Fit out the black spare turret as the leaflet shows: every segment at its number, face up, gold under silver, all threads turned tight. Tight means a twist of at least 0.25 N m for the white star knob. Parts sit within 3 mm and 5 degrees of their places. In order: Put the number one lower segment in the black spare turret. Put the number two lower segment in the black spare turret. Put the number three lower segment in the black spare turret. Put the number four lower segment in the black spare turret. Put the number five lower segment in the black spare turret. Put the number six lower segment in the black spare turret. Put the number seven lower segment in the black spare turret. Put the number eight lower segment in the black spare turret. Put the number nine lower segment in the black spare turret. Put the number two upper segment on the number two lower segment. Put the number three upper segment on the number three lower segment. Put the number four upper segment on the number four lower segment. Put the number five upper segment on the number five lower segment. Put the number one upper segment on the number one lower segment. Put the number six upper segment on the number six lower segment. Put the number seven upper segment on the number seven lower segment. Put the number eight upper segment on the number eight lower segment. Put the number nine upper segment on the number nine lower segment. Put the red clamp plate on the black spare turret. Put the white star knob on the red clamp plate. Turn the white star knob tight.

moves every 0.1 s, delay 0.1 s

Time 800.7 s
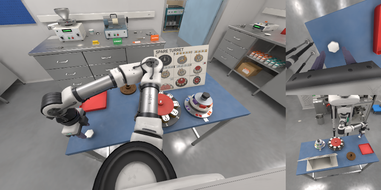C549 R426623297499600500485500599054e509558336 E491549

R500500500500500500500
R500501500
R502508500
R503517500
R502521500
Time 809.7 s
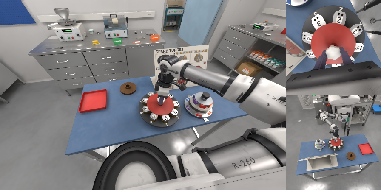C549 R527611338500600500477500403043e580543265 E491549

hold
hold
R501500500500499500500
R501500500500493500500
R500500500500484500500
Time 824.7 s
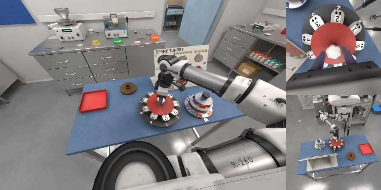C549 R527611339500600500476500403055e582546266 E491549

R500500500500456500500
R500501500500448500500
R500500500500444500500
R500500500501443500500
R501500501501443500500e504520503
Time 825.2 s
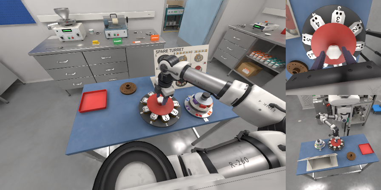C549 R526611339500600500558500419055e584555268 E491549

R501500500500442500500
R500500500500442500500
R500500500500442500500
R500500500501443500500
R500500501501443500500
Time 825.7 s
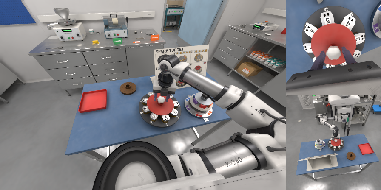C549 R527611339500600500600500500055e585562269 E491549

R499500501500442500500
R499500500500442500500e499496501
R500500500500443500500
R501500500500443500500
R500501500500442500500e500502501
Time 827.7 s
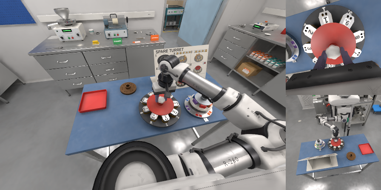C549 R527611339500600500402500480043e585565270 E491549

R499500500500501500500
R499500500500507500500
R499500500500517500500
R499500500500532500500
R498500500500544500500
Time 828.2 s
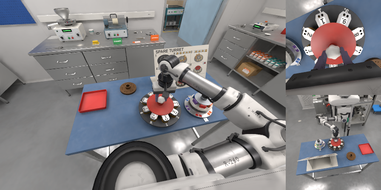C549 R527611339500600500400500504043e585564270 E491549

R498500500500553500500
R498500500500557500500
R498500501500558500500
R498500501500558500500
R497500501500558500500
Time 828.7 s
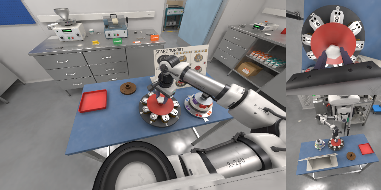C549 R527611339500600500450500586043e584556268 E491549

R497500501500558500500
R497500502500559500500e494477498
R497500502500559500500
R497500502500558501500e497492501
R497500503500558501500e499499502
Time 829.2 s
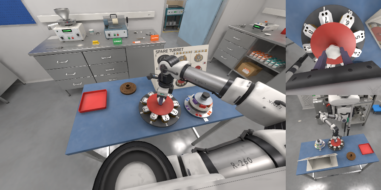C549 R527611338501600500550499587043e582547266 E491549

R497500503500559501500e498496502
R498500503500559501500e500501502
R498500503501558501500
R498500503501558501500e501506502
R498500503501559500500e501504502
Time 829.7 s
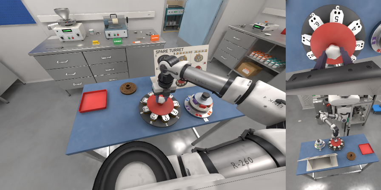C549 R527611338501600499600499500043e582547266 E491549

R499500503501559500500e501504501
R499500503501559500500e500501501
R499500503501558500500
R500500503501558500500e500500500
R500500503500558500500e500500501
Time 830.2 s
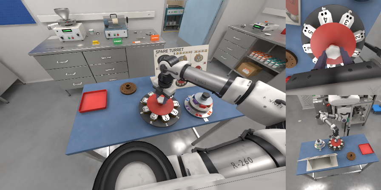C549 R527611338500600500549500413043e582547266 E491549

R500500502500556500500e500502502
R500500502500552499500e501503502
R500500502500539499500
R500500501500525500500
R500500501500513500500
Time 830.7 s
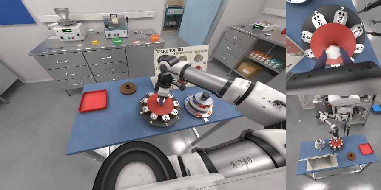C549 R526611339500600500474500403043e582546266 E491549

hold
hold
R500500501500501500512
hold
R500500501500500500500
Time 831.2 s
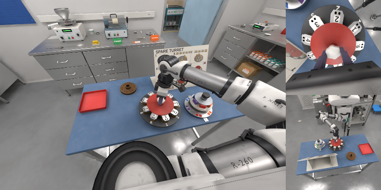C549 R526611339500600500469500405043e581546266 E491549

hold
hold
hold
R500500500500499500500
R500500500500493500500
R500500500500485500500
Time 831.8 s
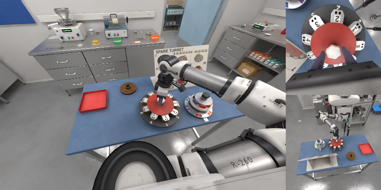C549 R526611339500600500471500404055e581546266 E491549

R500500500500471500500
R500500500500458500500
R500500500500450500500
R500500500500447500500e505520503
R500500500501445500500
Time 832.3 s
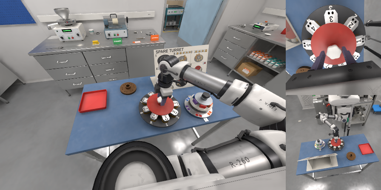C549 R526611339500600500538500407055e583554268 E491549

R501500500500445500500
R501500500500445500500
R500500501500445500500
R500501501501445500500
R500500500501445500500
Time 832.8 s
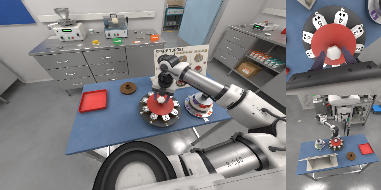C549 R527611339500600500598500483055e585562269 E491549

R500500500500445500500
R499500500500445500500
R499500500500445500500e499499502
R500500500500445500500
R500500500500446500500e501503500
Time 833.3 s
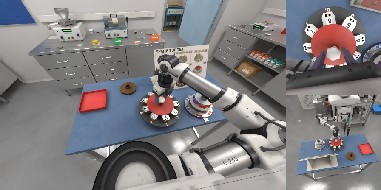C549 R526611339500600500567500574055e585565270 E491549

R500500500500446500500
R500500500501445500500e499495499
R500500500501445500500
R500500500500448500500e500502501
R499500500500452500500
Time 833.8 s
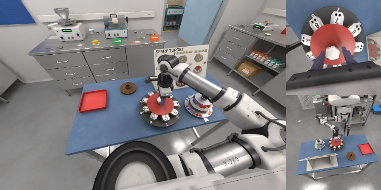C549 R526611339500600500474500597055e585566271 E491549

R500500500500464500500
R500500500500477500476e500496499
R500500500500489500500
hold
hold
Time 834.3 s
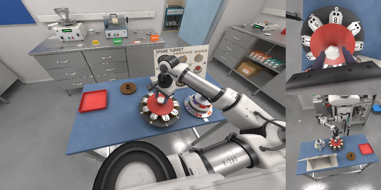C549 R527611339500600500433500574045e585566270 E491549

hold
hold
R498500502500501500500
R498500502500507500500
R498500502500517500500
R498500502500532500500
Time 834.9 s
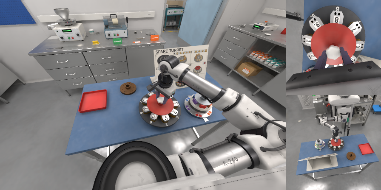C549 R527611339500600500438500578043e585566270 E491549

R498500502500546500500
R498500502500555500500
R498500502500559500500
R499500502500560500500
R499500502500560500500
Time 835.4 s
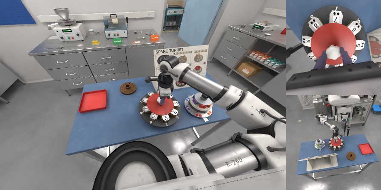C549 R527611339500600500522500598043e584558268 E491549

R499500502500560500500
R499500502500560500500
R499500502500561500500
R499500502500561500500
R499500502500560500500e496487499
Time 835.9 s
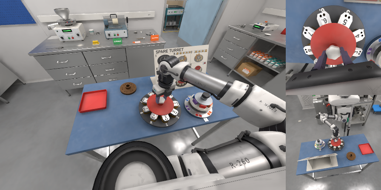C549 R527611339500600500596500526043e582548266 E491549

R499500502500560500500e499497501
R499500502500561500500e499497501
R499500502500561500500e500502502
R499500502500560500500
R499500502500560500500e499499502
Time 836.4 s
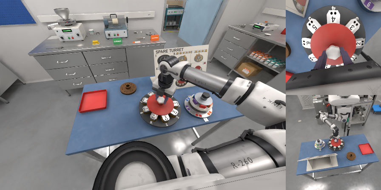C549 R527611339500600500568500427043e581546266 E491549

R499500502500558500500e501502502
R498500502500553500500
R498500501500540500500
R498500501500527500500
R498500501500518500500
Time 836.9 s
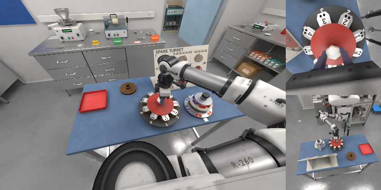C549 R527612339501600500488500401043e581544266 E491549

R498500501500514500500
R498500501500513501500
R498500501500513501500e499500501
R498500501500513501500e503509502
R498500501500514501500e505515503
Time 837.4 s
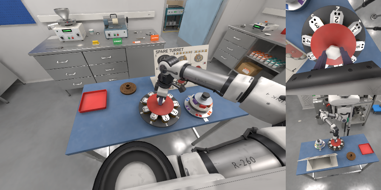C549 R527611338501600500465500407043e580543266 E491549

R498500501500514501500
R498500501500513501500
R498500501500509500500
R499500501500505500500
hold
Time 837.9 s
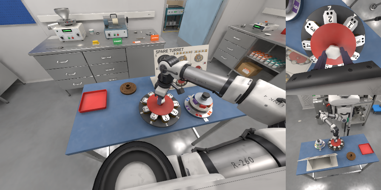C549 R527611339501600500449500414043e581544266 E491549

hold
R499500501500502501512
hold
hold
hold
hold
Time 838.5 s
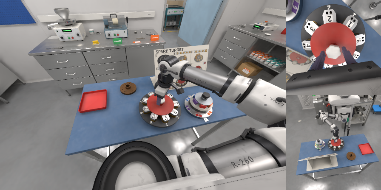C549 R526611339500600500448500415054e581544266 E491549

hold
R502497500
R504492500500499500500
R509482499500498500500
R515470499500496500500e500495488
R521460499500495500516e500493484
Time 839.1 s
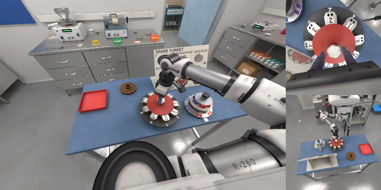C549 R529606339500600500450500414054e581543263 E491549

R526456498500493500500e499492483
R527459498500493500500e499493485
R524467498500494500500
R518478499500495500500
R512489500500497500500
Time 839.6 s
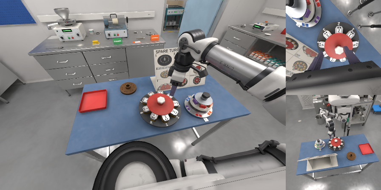C549 R542586338499600500460500408070e581540256 E491549

R506497500500498500500
hold
hold
R500500500
hold
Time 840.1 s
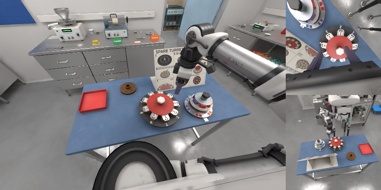C549 R544584338499600500462500407070e581540255 E491549

hold
hold
hold
hold
hold
